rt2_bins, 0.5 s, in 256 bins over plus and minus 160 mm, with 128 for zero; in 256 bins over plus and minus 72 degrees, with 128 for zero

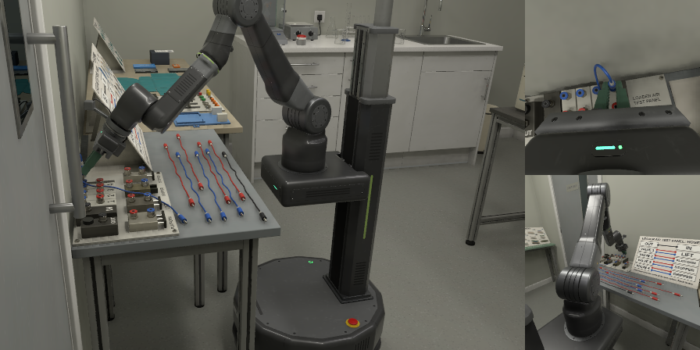R 731 175 89, 62 -6 -78, -8 -100 0, 11. Base. Camera 650 1490 590, -27 -89 -38, -96 28 4

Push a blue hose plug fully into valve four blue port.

0 128 128 119 128 129 128 255 128 128 128
